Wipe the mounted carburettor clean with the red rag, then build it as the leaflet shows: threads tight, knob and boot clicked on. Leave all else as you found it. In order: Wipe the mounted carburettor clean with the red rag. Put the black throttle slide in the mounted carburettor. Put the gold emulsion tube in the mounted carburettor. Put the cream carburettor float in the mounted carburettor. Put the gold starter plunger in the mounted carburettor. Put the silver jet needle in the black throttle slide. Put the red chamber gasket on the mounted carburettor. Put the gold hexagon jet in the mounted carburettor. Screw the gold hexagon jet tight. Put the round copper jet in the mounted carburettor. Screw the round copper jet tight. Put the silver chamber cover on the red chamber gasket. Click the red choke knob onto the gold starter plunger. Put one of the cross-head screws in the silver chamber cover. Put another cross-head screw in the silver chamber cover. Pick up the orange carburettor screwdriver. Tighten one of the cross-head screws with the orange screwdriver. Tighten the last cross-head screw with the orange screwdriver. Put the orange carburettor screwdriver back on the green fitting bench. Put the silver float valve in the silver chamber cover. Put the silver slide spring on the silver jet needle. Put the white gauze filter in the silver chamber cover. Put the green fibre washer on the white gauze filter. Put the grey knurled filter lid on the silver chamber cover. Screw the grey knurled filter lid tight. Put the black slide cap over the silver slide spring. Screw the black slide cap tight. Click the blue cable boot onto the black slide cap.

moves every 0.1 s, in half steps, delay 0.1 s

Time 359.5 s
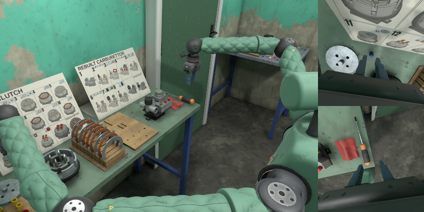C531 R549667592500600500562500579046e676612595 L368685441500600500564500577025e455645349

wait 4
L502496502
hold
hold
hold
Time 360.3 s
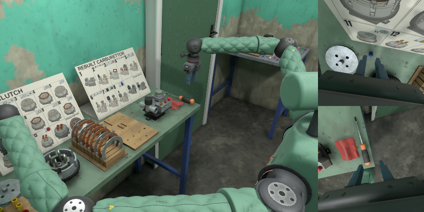C531 R549667592500600500562500579046e676612595 L368685442500600500564500577025e455645350

L504512497
L504528497
L502534498
L502530500
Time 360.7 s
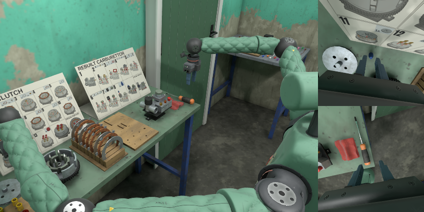C531 R549667592500600500562500579046e676612595 L368691442500600500564500577025e455647349

L502528500
L502524498
L504512499
hold
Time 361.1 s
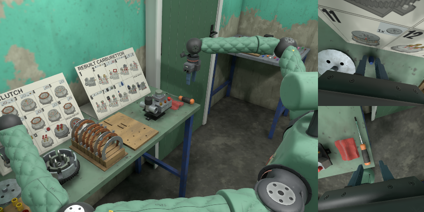C531 R549667592500600500562500579046e676612595 L368696441500600500564500577025e455649348

L502496500
L502496500500498500475
L502496500
hold
hold
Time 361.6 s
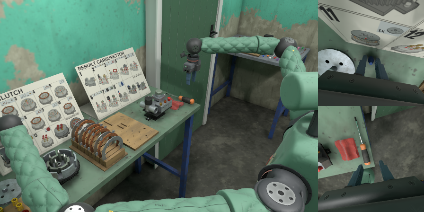C531 R549667592500600500562500579046e676612595 L368696442500600500563500578016e455649348

hold
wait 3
L502490500
L502476500
L500446502
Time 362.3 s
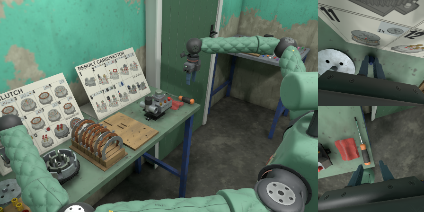C531 R549667592500600500562500579046e676612595 L368695442500600500563500578015e455649349

L497416505e498464537
L498396511
L505392517
L529408536
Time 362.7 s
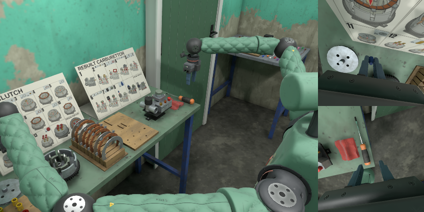C531 R549667592500600500562500579046e676613594 L368677443500600500563500578015e455640353

L556432553
L574454562
L581470565
L587478568
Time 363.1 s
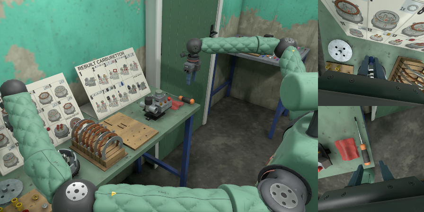C531 R549667592500600500562500579046e676613595 L380664455500600500563500578015e455635356

L589482568
L587482568e498492537
L585482566
L587480566
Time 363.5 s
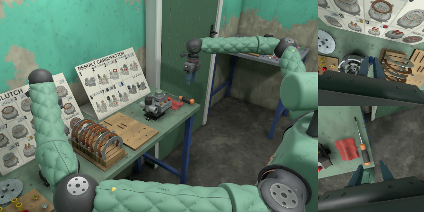C531 R549667593500600500562500579046e676612595 L398661470500600500563501578015e455633361

L587482568
L585482566
L585482566
L587482566e504486556
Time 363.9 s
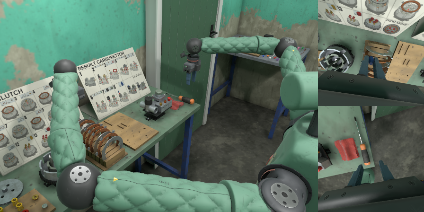C531 R549667593500600500562500579046e676612595 L417657486500600500563500578015e455631369

L587480566
L584480564
L584482564
L587482566
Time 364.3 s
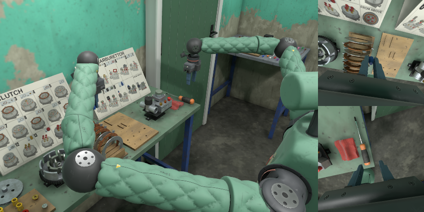C531 R549667593500600500562500579046e676612595 L435654501500600500563500578015e456628381

L587482566
L587480566
L584480564e516488576
L584482564e519484576
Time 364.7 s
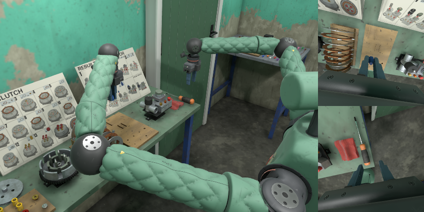C531 R549667593500600500562500579046e676612595 L454650516500600500563500578015e459624394

L587482566
L587482566
L585480566
L584484564
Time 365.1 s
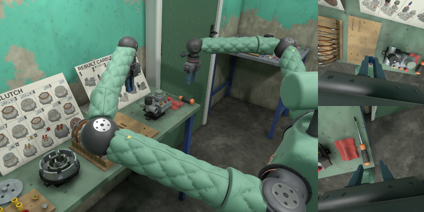C531 R549667593500600500562500579046e676612595 L473647531500600499563500578015e464620410

L582494561
L568530551e522514565
L547564536e510532547
L521570515e500538524
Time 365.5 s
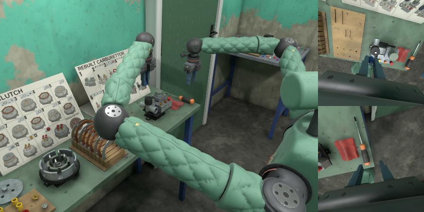C531 R549667593500600500562500579046e676612595 L488651544500600499563501578015e468621422

L506558501e496536513
L501530496
L501506496
hold
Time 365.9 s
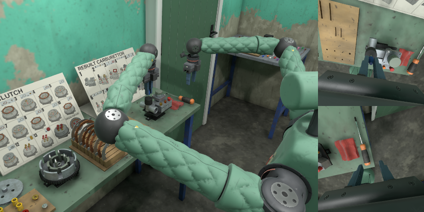C531 R549667593500600500562500579046e676612594 L490661545500600500563500578015e467625422

hold
hold
hold
hold
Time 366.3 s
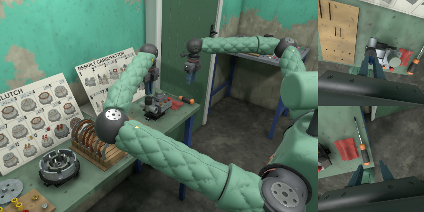C531 R549667593500600500562500579046e676612594 L490661545500600500563500578015e467625422

L499498494
hold
hold
hold
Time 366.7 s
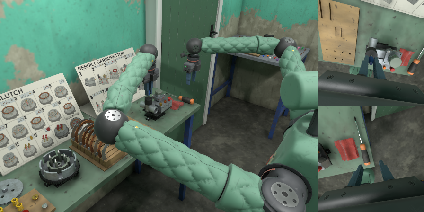C531 R549667593500600500562500579046e676612594 L490661545500600500563500578015e467625422

hold
L500502498
L500508498
L502510498
L502508498
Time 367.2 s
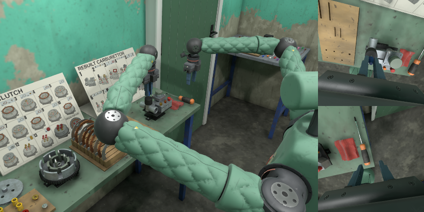C531 R549667593500600500562500579046e676612595 L490663545500600500563500578015e466626422

L500508498
L499508496
L501508496
L502506498
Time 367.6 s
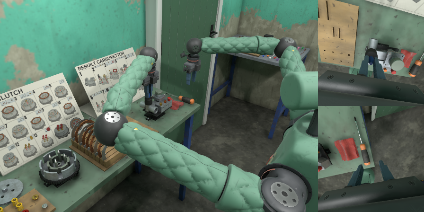C531 R549667593500600500562500579046e676612594 L490665545500600500563500578015e466627422

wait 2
L500504498
L499506496
L499510496
L500514498
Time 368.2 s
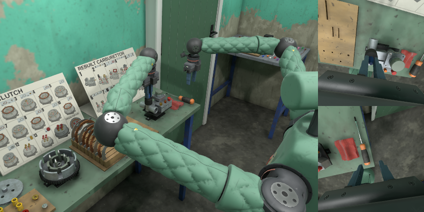C531 R549667593500600500562500579046e676612595 L490666545500600500563500578015e466628422

L500518498
L500520498
hold
hold
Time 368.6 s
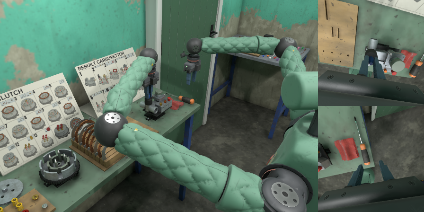C531 R549667593500600500562500579046e676612595 L490666545500600500563500578015e466628422

L501512496
L501504496
L501498496
L501492496
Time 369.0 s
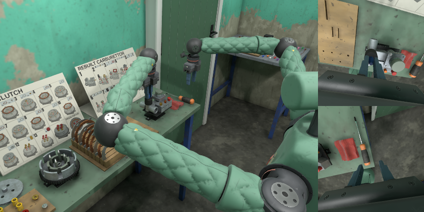C531 R549667593500600500562500579046e676612595 L490666545500600500563500578015e466628422

hold
L501490496
hold
hold
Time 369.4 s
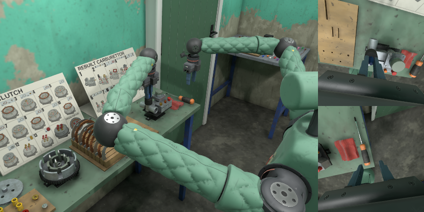C531 R549667593500600500562500579046e676612594 L490666545500600500563500578015e466628422

L501496496
hold
hold
hold
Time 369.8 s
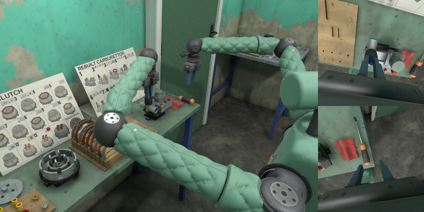C531 R549667593500600500562500579046e676612594 L490666545500600500563500578015e466628422

hold
hold
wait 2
L501498496500500500510
L501498496500500500508
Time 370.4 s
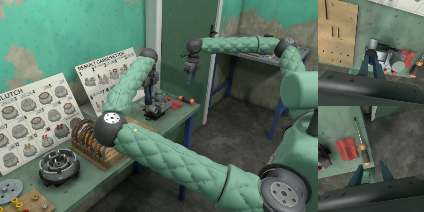C531 R549667593500600500562500579046e676612594 L490666545500600500563500578015e466628422

hold
L500498498
hold
hold
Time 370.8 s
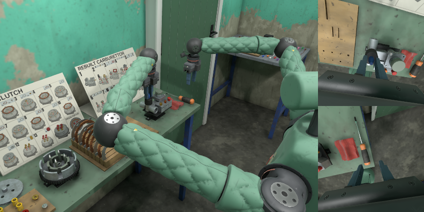C531 R549667593500600500562500579046e676612594 L490666545500600500563500578023e466628422

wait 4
L502496498
hold
hold
L502492498
L502474498
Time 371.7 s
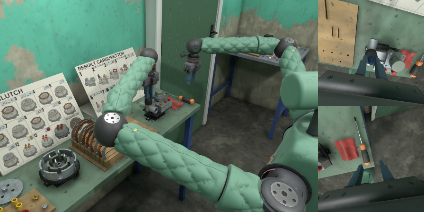C531 R549667593500600500562500579046e676612594 L490666545500600500563500578023e466628422

L501450494
L499428484
L496420466
L490438435
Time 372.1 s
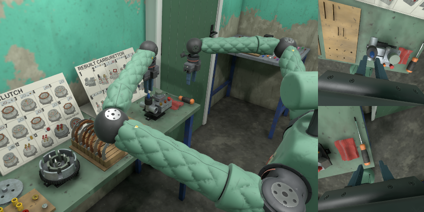C531 R549667593500600500562500579046e676612595 L490653542500600500563500578023e467622420

L485470403500500500538
L482492389e470506412
L482502389
L485506391
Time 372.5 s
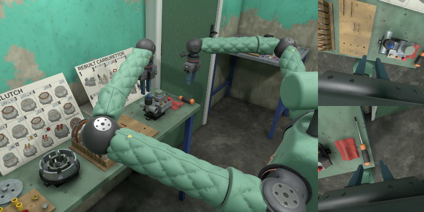C531 R549667592500600500562500579046e676612594 L486649520500600500563500578048e461621399

L484508389
L484508387
L482506385e486518399
L482506385
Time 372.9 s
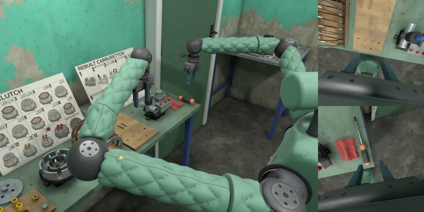C531 R549667593500600500562500579046e676612595 L483652497500600500563500578061e457625376

L484508389
L489514417
L492518445
L497512472
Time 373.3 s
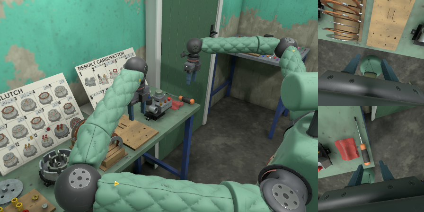C531 R549667593500600500562500579046e676613595 L480655479500600500563500578061e456629359

hold
hold
hold
hold
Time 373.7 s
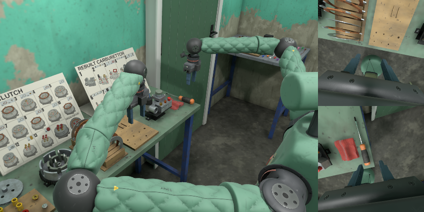C531 R549667593500600500562500579046e676613595 L480655478500600500563500578061e456630357

hold
hold
hold
hold
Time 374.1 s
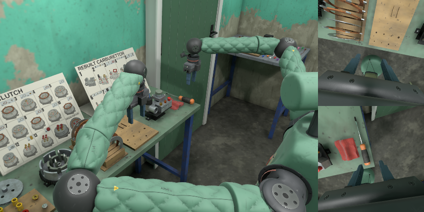C531 R549667593500600500562500579046e676613595 L480655478500600500563500578061e456630357

hold
hold
hold
hold
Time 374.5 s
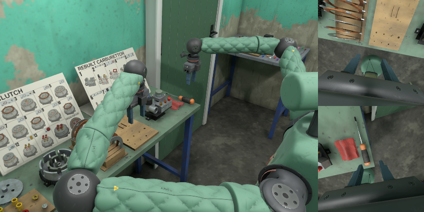C531 R549667593500600500562500579046e676613595 L480655478500600500563500578061e456630357

done
